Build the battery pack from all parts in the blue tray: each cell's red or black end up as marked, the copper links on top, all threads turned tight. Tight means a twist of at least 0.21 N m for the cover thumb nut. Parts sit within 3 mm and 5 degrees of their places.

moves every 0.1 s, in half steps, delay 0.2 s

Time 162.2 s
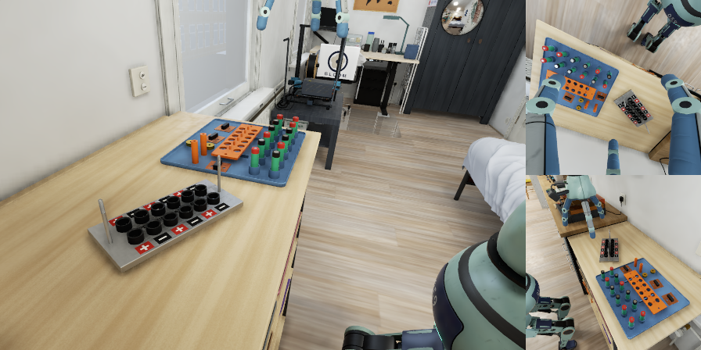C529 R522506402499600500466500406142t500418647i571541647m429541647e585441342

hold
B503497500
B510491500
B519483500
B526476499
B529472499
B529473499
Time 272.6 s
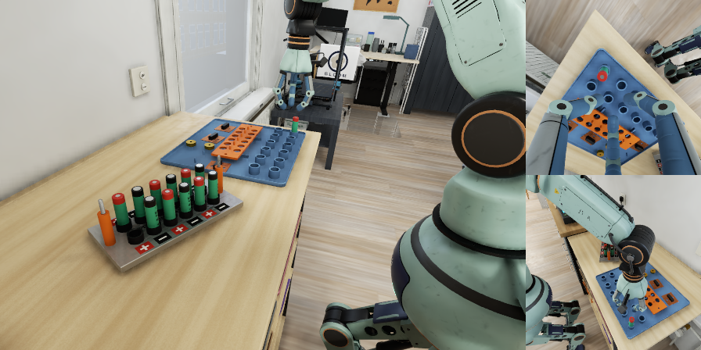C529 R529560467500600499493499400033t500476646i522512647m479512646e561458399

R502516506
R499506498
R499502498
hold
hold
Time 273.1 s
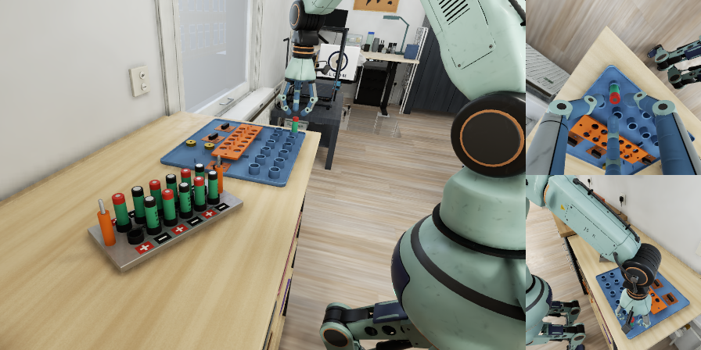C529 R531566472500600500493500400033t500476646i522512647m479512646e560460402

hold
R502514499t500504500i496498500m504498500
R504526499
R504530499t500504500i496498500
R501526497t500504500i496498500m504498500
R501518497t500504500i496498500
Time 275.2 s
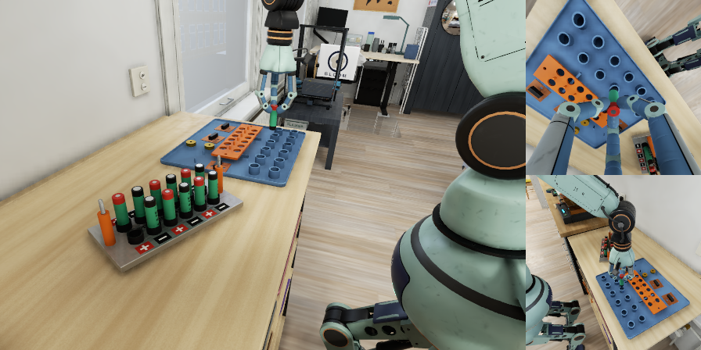C529 R508553431500600500507500400013t500486646i513507646m487507646e561449377

R446482406500490500500
R446484406498490501500
R446484406498492501500
R444484407498492501500
R444484407499492503500
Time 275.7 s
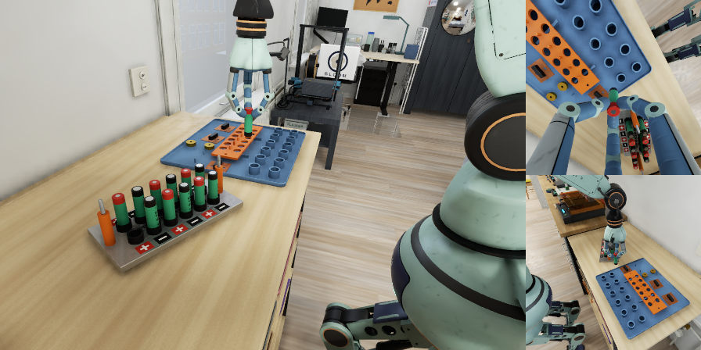C529 R493549404501600500515500401013t500486646i513507646m487507646e561446369

R447486408499492503500
R447486408498492501500
R444484407498490501500
R444484405498490501500
R444486405498492501500
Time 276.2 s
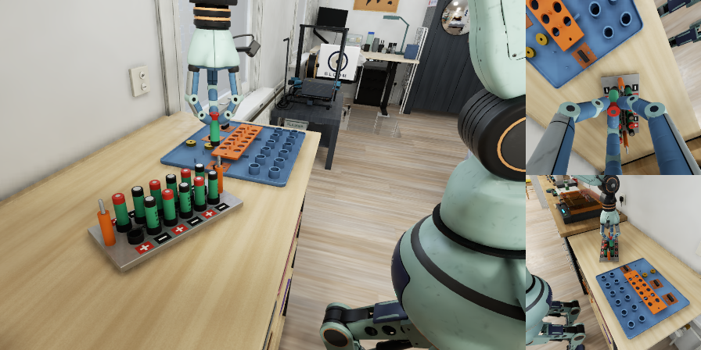C529 R477545378500600500524500403013t500486646i513507646m487507646e557447363

R444488407500492500500
R444492407500490500500i485493492
R447508408498490501500
R448528412498492501500
R458556429498492501500
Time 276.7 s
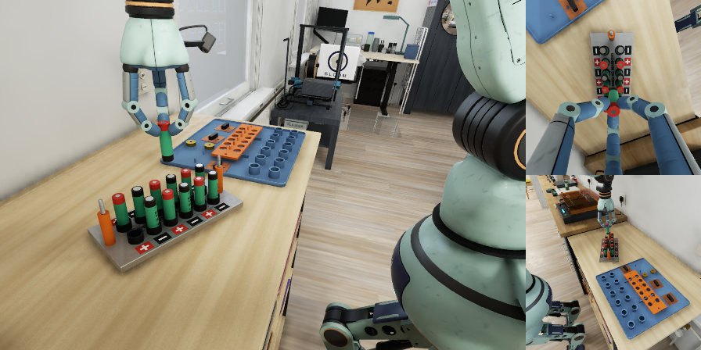C529 R464543355501600501531500405013t500486646i513507646m487507646e546453357

R470580447499492503500
R482582470499494503500
R494568487498494501500
R499544498
R501520502
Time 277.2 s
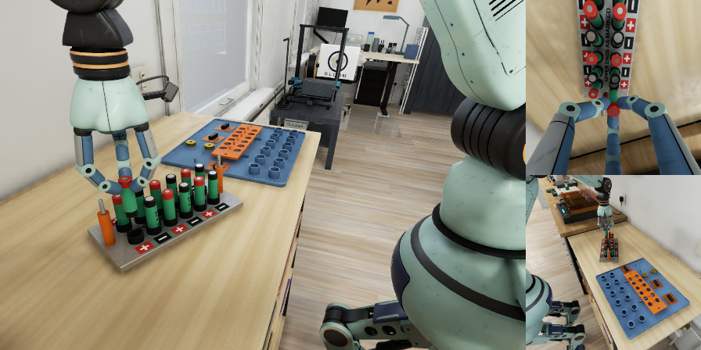C529 R456562342500600500538500407013t500486646i513507646m487507646e534461352

R501506502
hold
R500500500
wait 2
R500506500
R502512499
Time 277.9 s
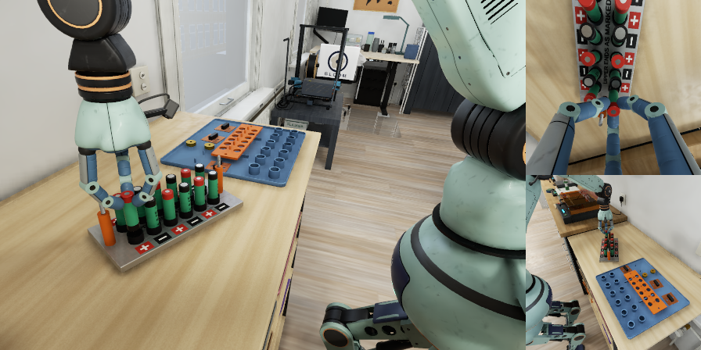C529 R456565343500600500538500407013t500486646i513507646m487507646e533462352

R502516499
R500520500
R500522500
R500518500
R500510500
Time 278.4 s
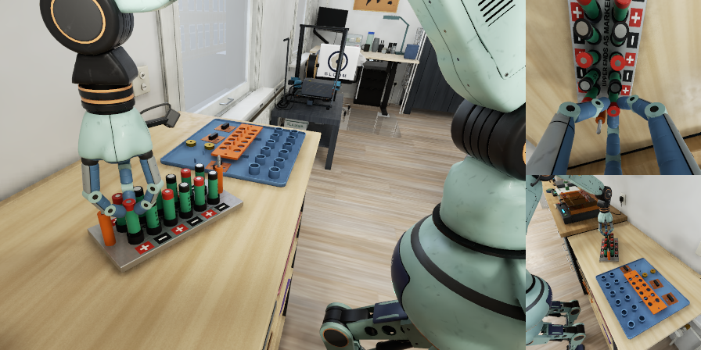C529 R456569342500600500538500407013t500486646i513507646m487507646e531464352

hold
hold
R499500498500502500500t500506497i492496496m508496496
R500500500500504500500t500501500i499500500m501500500
R500500500500506500500t500498500i502501500m498501500
